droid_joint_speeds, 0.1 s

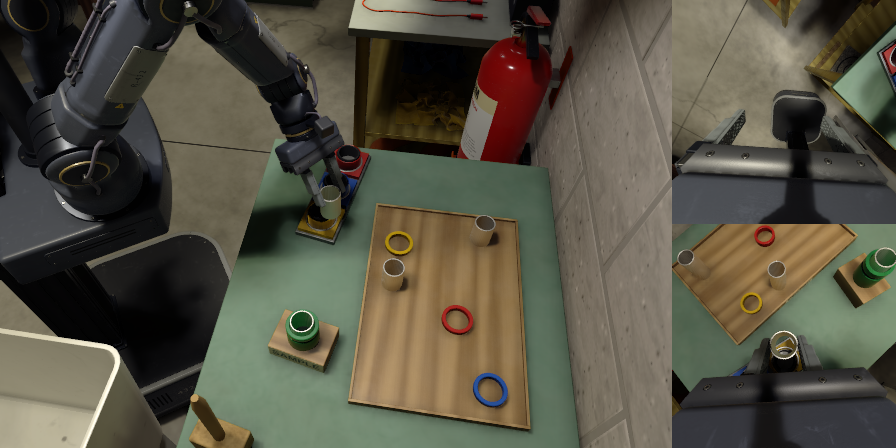R joints 2 34 2 119 -79 51 -42, 423 -314 131, 15 -49 -86, -96 -29 0, 39. L joints -18 21 -5 107 -21 58 26, 416 158 243, 0 0 -100, 0 -100 0, 110. Torso joints 522. Base. Camera 168 -881 870, 25 54 -80, 90 -43 -1

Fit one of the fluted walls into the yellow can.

[-0.14, 0.22, 0.02, 0.01, -0.06, 0.04, 0.31, 0.68, 0.00, 0.00, 0.00, 0.00, 0.00, 0.00, 0.00, 0.00, 0.000, 0.000, 0.000, 0.00]
